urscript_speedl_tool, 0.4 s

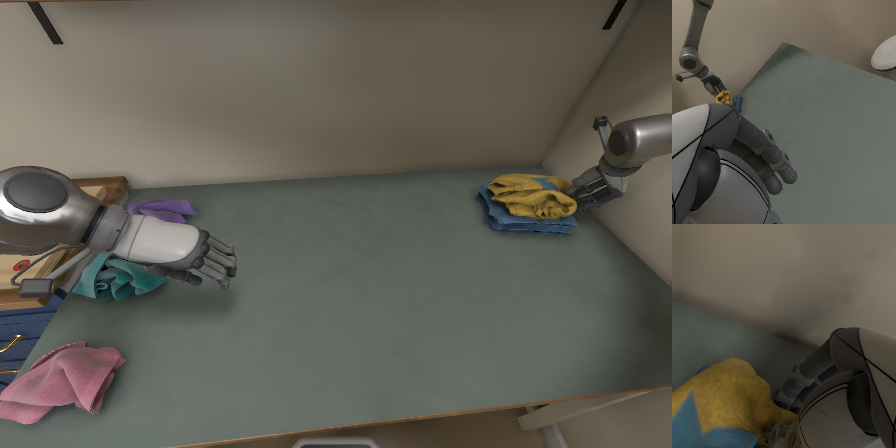R 611 485 566, -33 89 30, 94 33 5, 3, tips 18 44 133, 24 63 135, 6 63 135, -12 64 131. L -216 409 263, 15 97 17, -99 15 0, 35, tips 14 -25 134, 25 -76 136, 6 -76 136, -11 -77 132. Base. Head 0 46. Camera 1342, 0 72 69, 100 0 0

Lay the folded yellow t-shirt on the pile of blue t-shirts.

speedl(in_tool([0.000, 0.000, 0.000, 0.00, 0.00, 0.00]), a=5) # right
rq_move(203) # right
set_thumb([-0.003, -0.015, 0.001]) # right
set_index([0.000, 0.013, 0.001]) # right
set_middle([0.000, 0.010, 0.001]) # right
set_ring([0.000, 0.012, 0.000]) # right
speedl(in_tool([0.000, 0.000, 0.000, 0.00, 0.00, 0.00]), a=5) # left
rq_move(168) # left
set_thumb([0.000, 0.000, 0.000]) # left
set_index([0.000, 0.000, 0.000]) # left
set_middle([0.000, 0.000, 0.000]) # left
set_ring([0.000, 0.000, 0.000]) # left
set_base([0.000, 0.000, 0.000])
set_head([0.00, 0.00])
